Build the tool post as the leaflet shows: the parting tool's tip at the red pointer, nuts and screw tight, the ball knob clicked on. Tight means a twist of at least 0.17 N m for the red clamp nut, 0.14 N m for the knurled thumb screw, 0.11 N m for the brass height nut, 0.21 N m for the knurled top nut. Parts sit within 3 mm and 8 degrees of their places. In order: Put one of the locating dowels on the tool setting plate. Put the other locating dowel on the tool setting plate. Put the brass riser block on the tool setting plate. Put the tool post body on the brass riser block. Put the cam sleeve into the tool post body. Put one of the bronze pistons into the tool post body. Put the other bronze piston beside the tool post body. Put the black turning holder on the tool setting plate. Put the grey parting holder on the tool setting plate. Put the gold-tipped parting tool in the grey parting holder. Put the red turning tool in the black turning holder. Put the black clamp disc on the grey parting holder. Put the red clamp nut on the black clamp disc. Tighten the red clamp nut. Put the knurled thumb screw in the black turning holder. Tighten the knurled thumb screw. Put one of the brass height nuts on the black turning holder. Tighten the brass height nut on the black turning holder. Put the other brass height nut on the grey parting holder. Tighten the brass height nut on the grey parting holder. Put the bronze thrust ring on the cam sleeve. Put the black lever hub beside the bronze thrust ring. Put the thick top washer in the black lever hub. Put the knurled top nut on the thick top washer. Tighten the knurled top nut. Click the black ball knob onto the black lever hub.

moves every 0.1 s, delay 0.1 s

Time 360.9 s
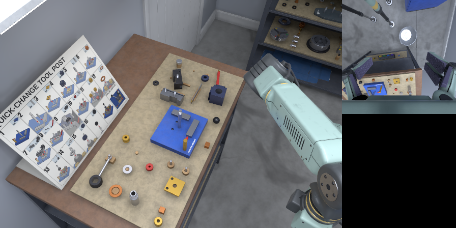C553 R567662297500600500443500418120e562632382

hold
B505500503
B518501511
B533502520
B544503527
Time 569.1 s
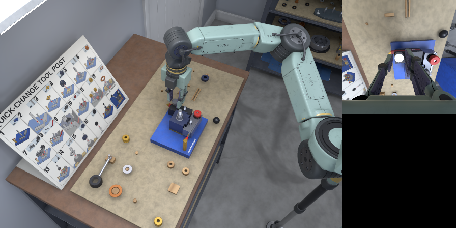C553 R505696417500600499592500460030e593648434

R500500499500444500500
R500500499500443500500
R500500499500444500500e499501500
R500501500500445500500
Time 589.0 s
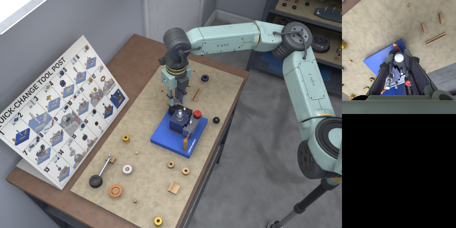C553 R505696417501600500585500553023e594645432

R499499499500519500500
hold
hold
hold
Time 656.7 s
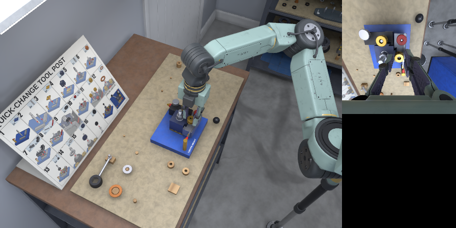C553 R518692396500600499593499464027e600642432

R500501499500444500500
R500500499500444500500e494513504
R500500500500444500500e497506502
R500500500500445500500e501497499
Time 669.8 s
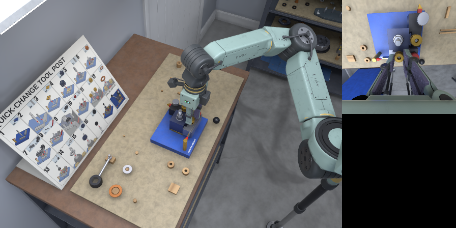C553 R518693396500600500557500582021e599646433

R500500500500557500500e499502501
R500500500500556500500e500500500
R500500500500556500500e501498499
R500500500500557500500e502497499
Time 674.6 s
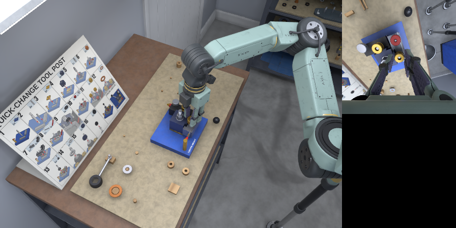C553 R518693396500600499571499430027e601639431

R499501500500445500500e490526509
R499500500500444500500
R500500500500445500500
R500500499500444500500e497506502
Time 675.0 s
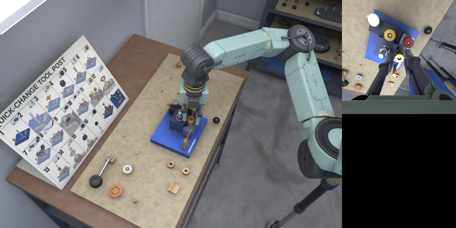C553 R518693396501600499600500505027e598649434

R501501499500444500500
R501500500500443500500e501499500
R500500500500443500500e502495499
R500499500500447500500e501496499
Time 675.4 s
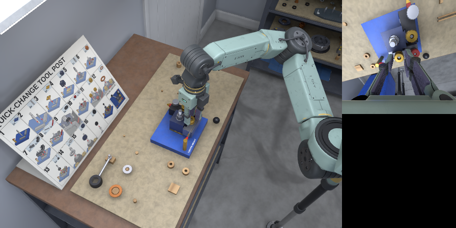C553 R518693396501600500553500585027e597651435

R500500500500457500500
R500501500500468500487
R500500500500483500500
hold
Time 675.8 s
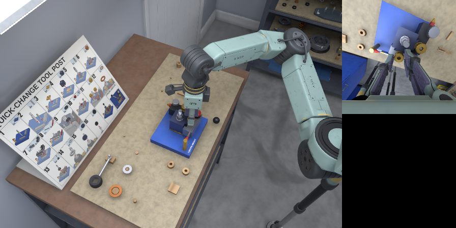C553 R518693396501600500507500600025e596653435

hold
hold
hold
R500500500500504500490
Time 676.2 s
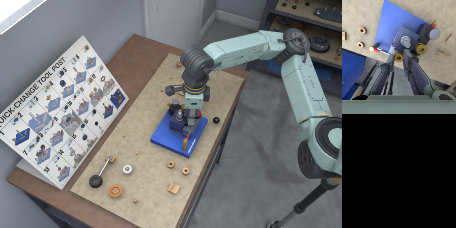C553 R518693396501600500506500600021e596653436

R500500500500523500500
R500500500500544500500
R500500500500554500500
R500500500500557500500
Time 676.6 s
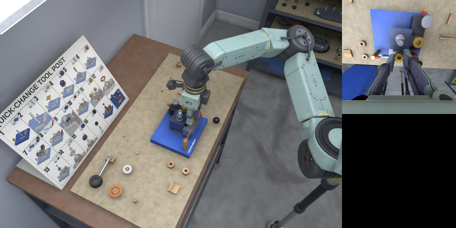C553 R518693396501600500549500587021e597650435

R500500501500556500500e505488496
R500500501501556500500e502495498
R500500501501556500500e500501500
R500500501500556500500e500500500
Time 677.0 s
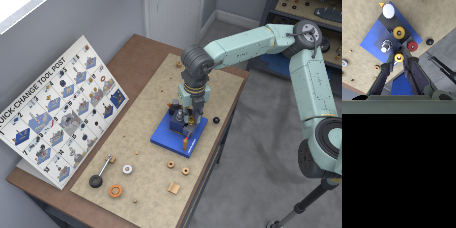C553 R518693396500600500599500511021e600644432

R500500501500556500500e500500500
R500500500500555500500
R500500501500545500500e504486494
R500500501500533500510
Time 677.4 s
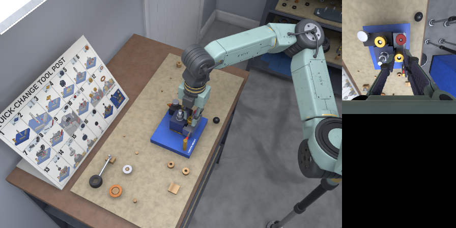C553 R518693396500600499582500443021e601642432

R500500501500518500506
R500500500
hold
R500500500500496500500
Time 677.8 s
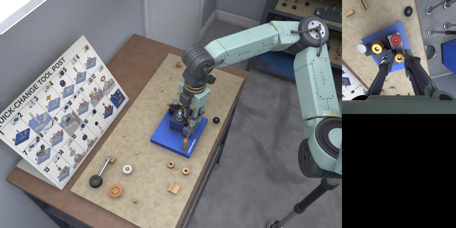C553 R518693396500600499568500426027e602638430

R500500500500476500500
R500500500500455500500e492522509
R500500500500445500500
R500500499500445500500
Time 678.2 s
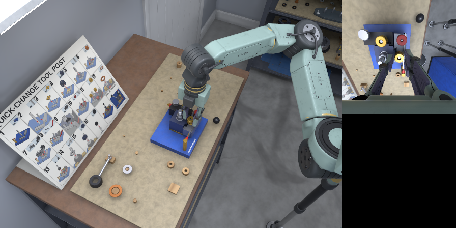C553 R518693396500600499593500464027e600643432

R499500499501445500500
R499500500501444500500e493512503
R500501500500443500500e495507501
R501500500500444500500e500498499
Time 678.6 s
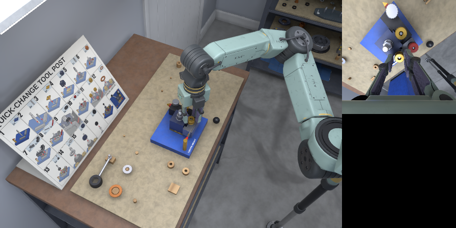C553 R518693396500600500589500546027e597651435

R500500500500444500500e500500500
R500500500500445500500e501497499
R500500500500456500500
R501500500500469500487e499503501
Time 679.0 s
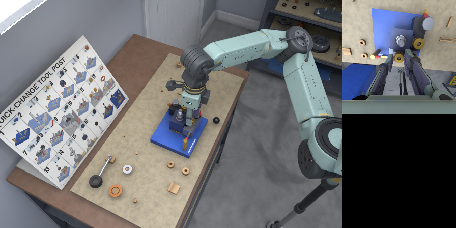C553 R518693396500600500527500596027e597651435

R500500500500484500500
R500500500500494500500
hold
hold
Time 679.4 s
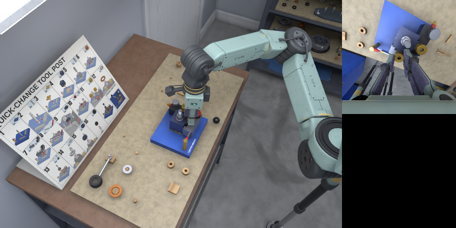C553 R518693396500600500505500600022e597652435

hold
hold
R500500501500500500490
R500500501500504500500
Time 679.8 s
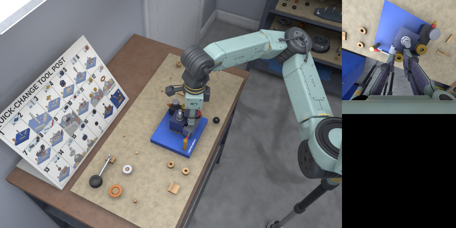C553 R518693396500600500505500600021e597652435

R500500500500524500500
R500500500500545500500
R500500501500554500500
R500500501500556500500e505482493
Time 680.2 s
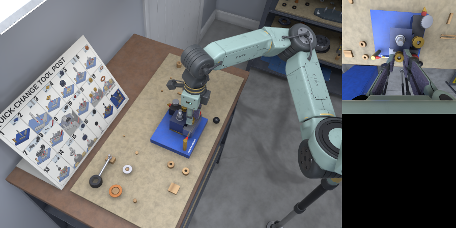C553 R518693396500600500548500588021e598648434

R500500501500557500500e502493497
R500500501500556500500e499501500
R500500500500556500500e500498499
R500500500500556500500e500498499
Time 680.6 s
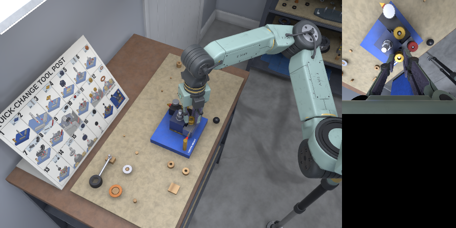C553 R518693396500600499598500521021e600644433

R500500500500556500500e501496498
R500500500500555500500
R500500500500544500500e504487494
R500500500500531500510e499503501
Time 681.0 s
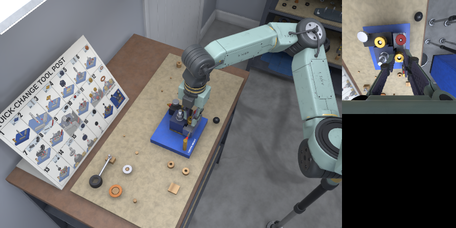C553 R518693396500600500582500442021e601641431

R500500500500517500506
Re498505502
hold
hold
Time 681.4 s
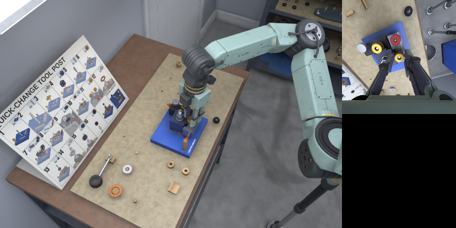C553 R518693396499600500568500426027e601641432

hold
hold
R500500500500476499500
R500500500500453499500
R499500500500445500500
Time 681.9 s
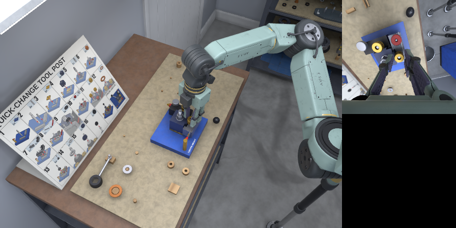C553 R518693396500600500578500437027e600643432

R500500500500444500500e491525508
R500500500500443500500e495513504
R500501500500444500500e498504501
R500500500500444500500e501496499
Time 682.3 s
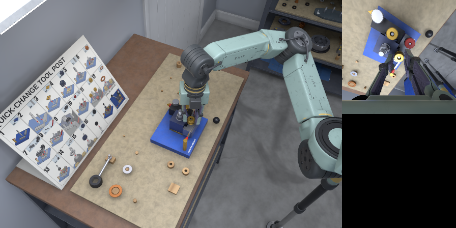C553 R518693396500600500599500516027e597652435

R500500499500445500500
R500499500500443500500e501499500
R500500500500446500500
R500500500500456500500e501499500
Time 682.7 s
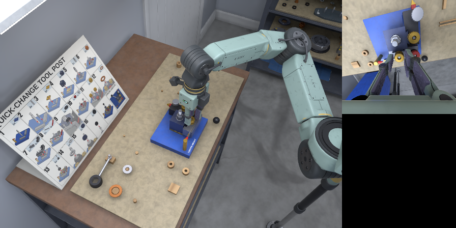C553 R518693396501600500553500585027e597652435

R500500500500469500487e504492498
R500500500500484500500
R501500500500495500500
hold
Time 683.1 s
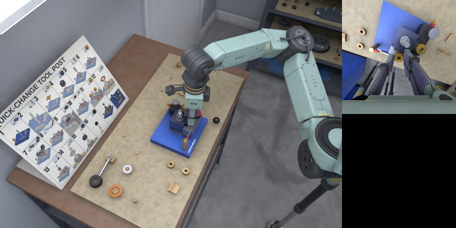C553 R518693396500600500506500600022e597651435

R500500501500500500500
hold
R500500501500504500490
R500500501500524500500
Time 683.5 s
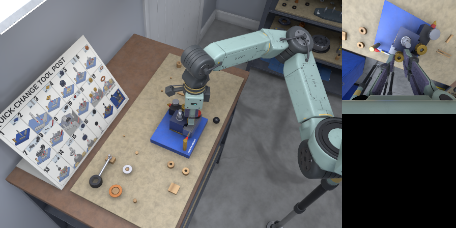C553 R518693396500600500505500600021e597651435

R500500501500545500500
R500500501500555500500
R500500501500558500500e504487495
R500500501500557500500e501495498
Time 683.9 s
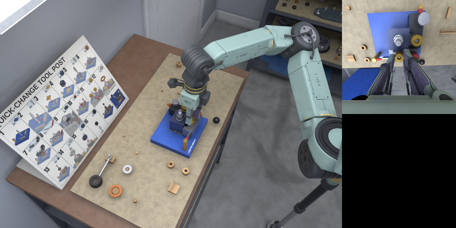C553 R518693396500600500557500582021e600644433

R500500500500557499500e499500500
R500500500500557499500e499500500
R500500500500556500500e500500500
R500500500500556500500e501497499
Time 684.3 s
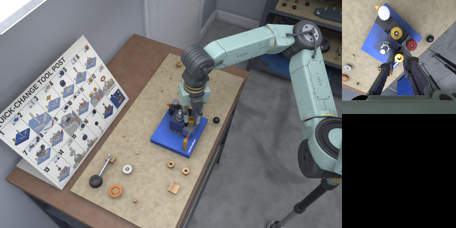C553 R518693396500600499599500510021e600643432

R500500500500554500500e501497499
R500500500500543500500
R500500500500532500510
R500500500500518500506
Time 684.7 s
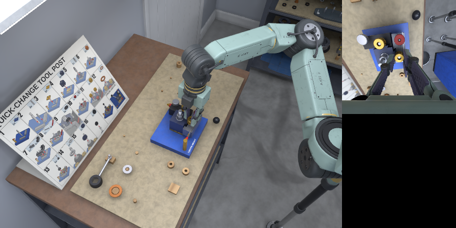C553 R518693396500600500575500434022e601640431

hold
hold
R500500500500496500500
R500500500500476500500e495515506
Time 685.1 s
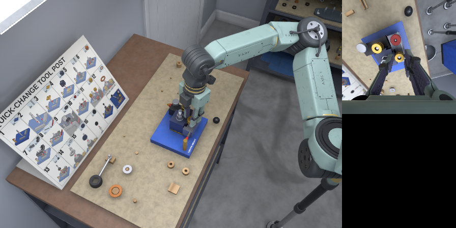C553 R518693396500600500568500426027e602639431

R500500500500455500500
R500501500500446500500
R500500500500445500500
R500500500500444499500
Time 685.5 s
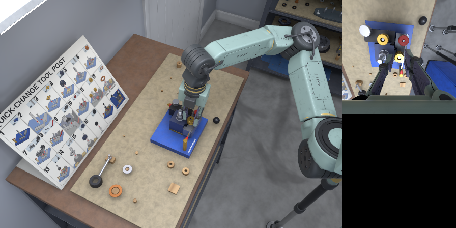C553 R518693396500600499597500474027e599647434

R499500500501445500500e495508502
R500501499500445500500e499503501
R501500500500444500500e500498499
R500500500500443500500e501496499
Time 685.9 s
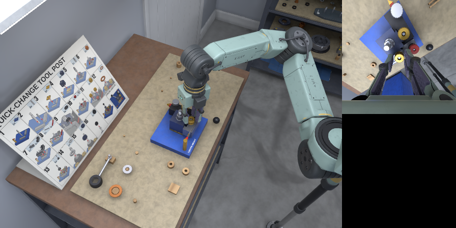C553 R518693396500600500584500555027e597652435

R500500500500447500500e500497499
R500500500500456500500
R500500500500468500487
R500500500500483500500
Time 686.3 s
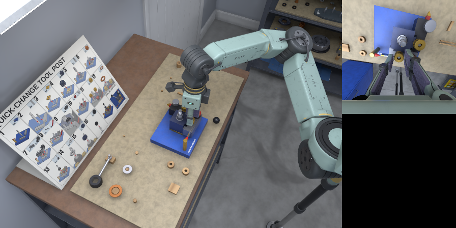C553 R518693396501600500521500598027e597652435

hold
hold
R500500501500500500500
hold
